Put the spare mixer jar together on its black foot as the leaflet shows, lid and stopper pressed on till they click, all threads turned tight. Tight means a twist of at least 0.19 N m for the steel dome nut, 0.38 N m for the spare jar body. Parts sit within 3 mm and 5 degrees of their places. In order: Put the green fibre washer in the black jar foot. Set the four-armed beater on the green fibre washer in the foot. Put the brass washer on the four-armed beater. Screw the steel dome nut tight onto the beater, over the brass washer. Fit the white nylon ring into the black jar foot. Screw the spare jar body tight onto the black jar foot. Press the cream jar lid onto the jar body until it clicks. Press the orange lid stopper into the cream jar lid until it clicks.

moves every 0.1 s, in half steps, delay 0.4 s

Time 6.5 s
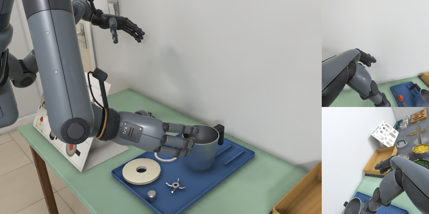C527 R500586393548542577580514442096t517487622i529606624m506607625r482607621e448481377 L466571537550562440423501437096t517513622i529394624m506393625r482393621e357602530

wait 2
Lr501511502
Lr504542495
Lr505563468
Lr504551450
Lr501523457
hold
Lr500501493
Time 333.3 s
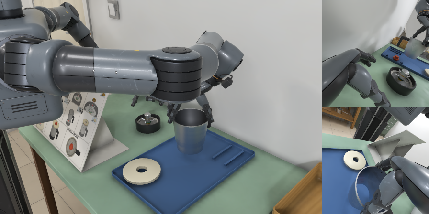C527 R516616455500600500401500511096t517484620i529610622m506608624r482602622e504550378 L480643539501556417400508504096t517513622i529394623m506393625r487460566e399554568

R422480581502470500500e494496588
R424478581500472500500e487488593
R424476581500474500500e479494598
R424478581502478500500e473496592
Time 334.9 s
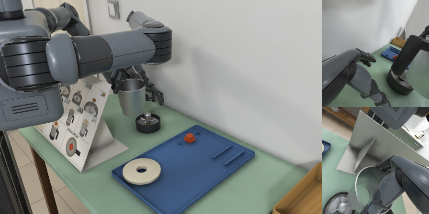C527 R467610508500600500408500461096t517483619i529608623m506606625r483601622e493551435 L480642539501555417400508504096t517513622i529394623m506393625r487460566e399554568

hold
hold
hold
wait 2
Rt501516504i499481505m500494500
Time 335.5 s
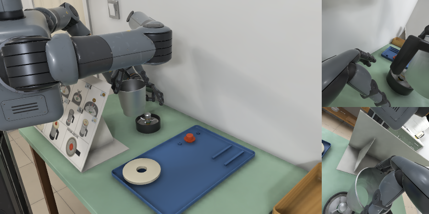C527 R467610508500600500408500461096t516482619i529607623m506605625r483600622e493551434 L480642539501556417400508504096t517513622i529394623m506393625r487460566e399555568

hold
hold
hold
hold
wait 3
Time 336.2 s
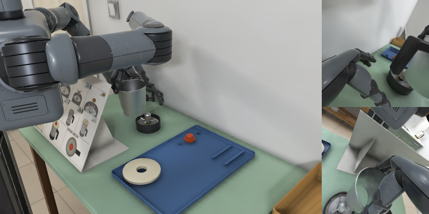C527 R467610508500600500408500461096t517481619i529606623m506605625r483600622e493551434 L480642539501556417400508504096t517513622i529394623m506393625r487460566e399555568

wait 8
R520498496e500492500
R541498494500500502500e502494496
R549502493500500504500e502500496
R549506493500500504500e500508502
R541512496500500504500e498510502
R526526496500500504500e495512506
R514528497
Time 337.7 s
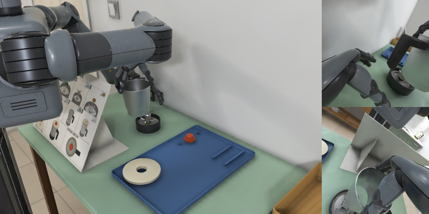C527 R472611507498600500408498461096t517481619i529606623m506605624r483600622e493550434 L480643539501555417400508504096t517513622i529394623m506393625r487460566e400554568

R504522498
R500514498
hold
Rt501518504i499482504
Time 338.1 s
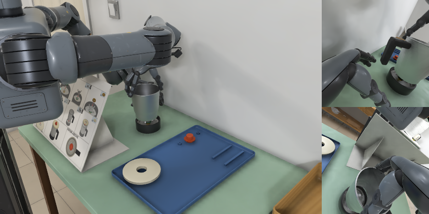C527 R480615506495600499408495462096t517481619i529606623m506605624r483600622e493553434 L480642539501556417400508504096t517513622i529394623m506393625r487460566e400554568

hold
hold
R498498500
R498502500
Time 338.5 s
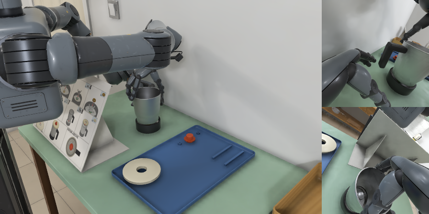C527 R480618506495600499408495461096t517482619i529606623m506605624r483600622e492554435 L480642539501556417400508504096t517513622i529394623m506393625r487460566e400554568

R500506500
R500508500
R500508500
R500508500
R500498500i499483505r500499500
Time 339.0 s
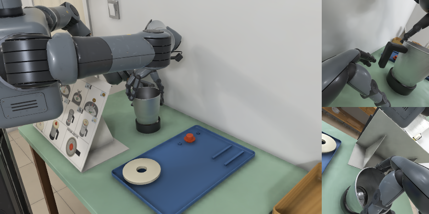C527 R480618506495600499408495462096t517482619i529607623m506605624r483600622e492555435 L480642539501556417400508504096t517513622i529394623m506393625r487460566e400554568

hold
hold
hold
hold
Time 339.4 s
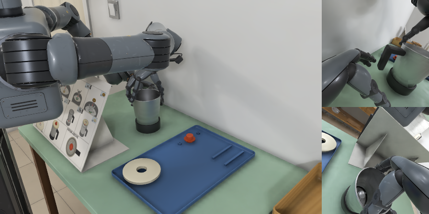C527 R480620506495600499408495462096t517482619i529606623m506606624r483600622e492556435 L480642539501556417400508504096t517513622i529394623m506393625r487460566e400554568

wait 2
Rt500517504i500483504m499492501r500498500
Ri500483504
Ri500483504r500497500
Ri500484504
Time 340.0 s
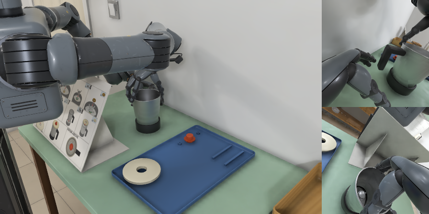C527 R480620506495600499408495462096t517483619i529606623m506606624r483601622e492556435 L480642539501555417400508504096t517513622i529394623m506393625r487460566e400554568

Ri500484504
Ri500484504r500497501
Ri500484504r500496501
Ri500484504m499492501
Rt499517504i500484504m499492501r500497500
Ri500484504m499492501
Ri500484504
Ri500484504r500496501
Ri500484504m499492501
Ri500485504m499492501
Ri500485504m499492501
Ri500484504m499492501r500497501
Ri500484505m499492501
Ri500484505m499492501
Ri500484505m499492501
Ri500484505m499492501
Ri500484505m499492501
Ri500484505m499492501
Ri500484505m499492501
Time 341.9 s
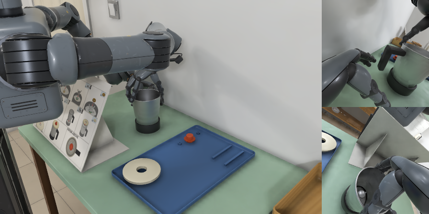C527 R480620506495600499408495462096t517483620i529607623m506607624r483600622e492556435 L480642539501556417400508504096t517513622i529394623m506393625r487460566e400554568

Ri500484505m499492501
Ri500484505m499492501
Ri500484504
Ri500484504
Ri500484505m499492501
Ri500484505m499492501
Ri500485504
Ri500485504
Rt499516503i500484504
Ri500484504
Ri500485504
Ri500484504
Ri500484504
Ri500484504
Ri500484504m499492500
Ri500485504m499492500
Ri501485505m499492501
Ri501485505m499492501
Ri501485505m499492501
Ri501484505m499492501
R500500498i501484505m499492501
R500504498i501484505m499491501r500496501
R498508498500510498500i501484505m499491501r500496501
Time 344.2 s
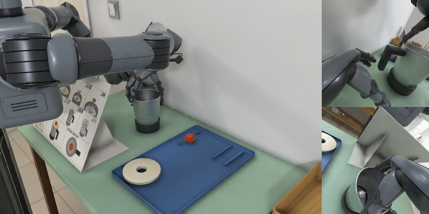C527 R480620506495600499408495462096t517483620i529607623m506607624r483601622e492556435 L480642539501555417400508504096t517513622i529394623m506393625r487460566e400554568

R498508498500530496500i501484505m499492501r500496501
R496508500502552496500i501484505m499492501
R496510500502572496500i501484505m499491501e541496429
R496510500501584494500i501484505m499491501r500496501
R496510500499588494500i501484504m499491501r500496501
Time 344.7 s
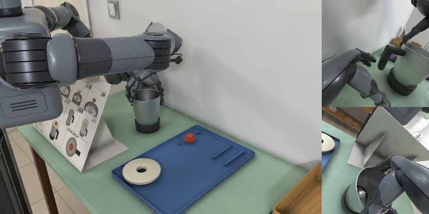C527 R480620506495600499406495467096t516483620i529607623m506607624r483601622e492556434 L480642539501556417400508504096t517513622i529394623m506393625r487460566e400554568

R498510502499590494500i501484504m499491501r500496501e527474422
R498510502499588494500i501484504m499491501r500496501e520456436
R498508500498578496500i501484504m499491501r500496501e512450453
R500508500498564498500t500514503i501484504m499490501r500496501e506454474
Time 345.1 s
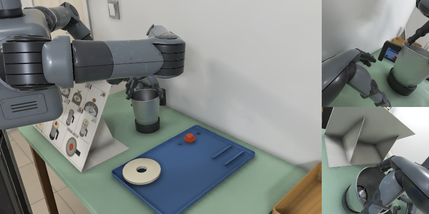C527 R479620506498600501402497521096t516484620i529608623m506607624r483601622e500555421 L480642539501556417400508504096t517513622i529394623m506393625r487460566e399554568

R500510500498542498500t500507502i500492503m499495501r500498500e501462486
R500508500498518498500t499500500i500500501m500500501r500499500
Rt500499499i500500499m500501499r500501500
R502506500t500499499i500501499m500501499r500502500
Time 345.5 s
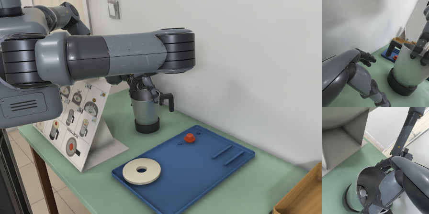C527 R478620507499600501433499574096t516484620i529607623m506608624r483601622e505547407 L480642539501556417400508504096t517513622i529394623m506393625r487460566e400554568

R500502500t500499499i500501499m500502498r500503500
R500498498t500499499i501505497m500503498r500503499
R500492500t500491497i501512492m500510494r499513493
R502488500t500488490i502516487m500513492r498517490
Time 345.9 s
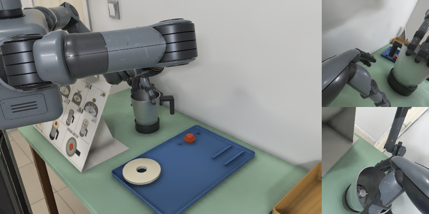C527 R478620507500600501443499582096t516481619i529610622m506608623r482602622e505543405 L480642539501556417400508504096t517513622i529394623m506393625r487460566e399554568

R500486500498488500500t500490494i501512490
R500482498498466500500t500497498i500504497r499508495
R502486496498440500500i500499501
R502494496500416500500e489542549
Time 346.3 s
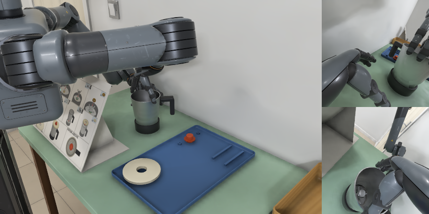C527 R478619507500600501443500582096t517477617i530616618m506615619r482611618e505542405 L480642539501556417400508504096t517513622i529394623m506393625r487460566e399554568

R502498496500404500500r500501499
R502500498498400500500
R502502498496398500500t500505503i500496504m500496504r500496503e461512593
R504500498498398500500
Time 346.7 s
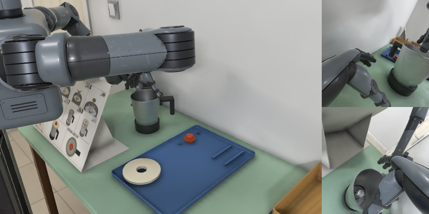C527 R479616506501600500419501559096t516470613i531623612m506623614r480622611e505547407 L480642539501556417400508504096t517513622i529394623m506393625r487460566e399554568

R504500500498410500500t500503502i500499500m500500499
R502502500498428500500t500508504i500496501m500498500
R502512498498454498500t500501500i500498501m500499500e472498542
R502522498498480498500t500502501i500495503m500497502
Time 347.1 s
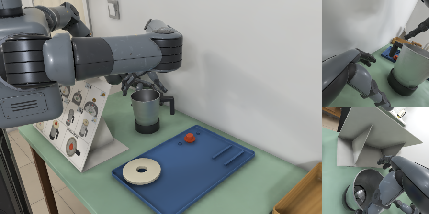C527 R480616506500600501401500486096t516472615i531621615m506621616r481621612e499553424 L480642539501556417400508504096t517513622i529394623m506393625r487460566e400554568

R502524500t500494497i500501500m500500501r500497502
R500516500t500503500i500496503m500495504r501492505
R500506500t500508503i499491506m500489507r501488507
Rt500510504i499488506m500488506r501488505
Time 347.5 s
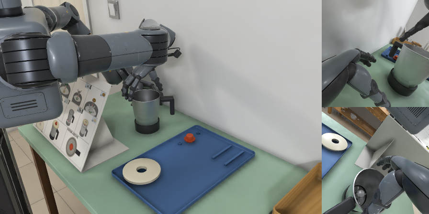C527 R480618506500600500418500443096t517477617i530617616m506619616r481619614e491553437 L480642539501555417400508504096t517513622i529394623m506393625r487460566e400554568

Rt500509504i499487505m500488504r501488502
Rt500494497i500499500m500489501r501493500
R500504500t500499500i500499501m500501500r500501500
R502506500t500510503i500495502m500501500r500503500
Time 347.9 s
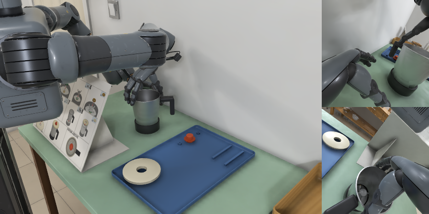C527 R480621506500600500418500443096t517480618i530611621m506611622r482609620e489555439 L480642539501555417400508504096t517513622i529394623m506393625r487460566e400554568

R500506500500512500500t500521506i499489503m500501500
R498506500500534500500t500520506i499487504m500495501
R496508498502560500500t501519504i499481506m500488502r500498500e535504453
R494508499502584500500r500496500e545502428
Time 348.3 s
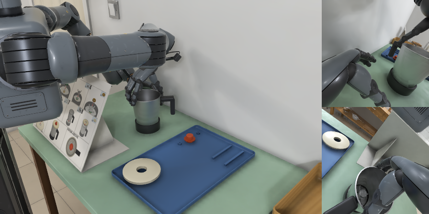C527 R480621506500600500418500443096t516477618i529609622m506606624r482603621e489555438 L480642539501556417400508504096t517513622i529394623m506393625r487460566e400554568

R494510501500598500500e546498414
R496510502502602500500i498480506r500496501e543494408
R496510504502602500500e535488407
R496512504502602500500e527470420
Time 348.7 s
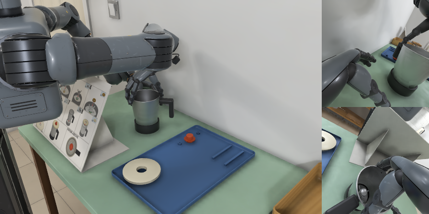C527 R480621506501600500404501473096t516484620i530611622m506608624r482603621e493555433 L480642539501556417400508504096t517513622i529394623m506393625r487460566e400554568

R498510504502592500500
R498510504500572500500t498518503
R498510504500546500500
R498510504502520500500
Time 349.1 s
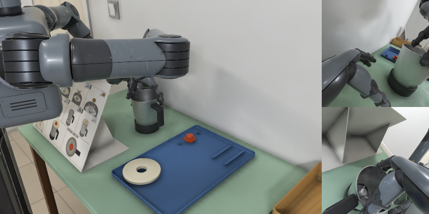C527 R479621506500600500412500547096t518484620i530611622m506607624r483601621e502553415 L480642539501556417400508504096t517513622i529394623m506393625r487460566e400554568

hold
R500510500t498517503
hold
Rt497514503i498481506m500489501r500498500
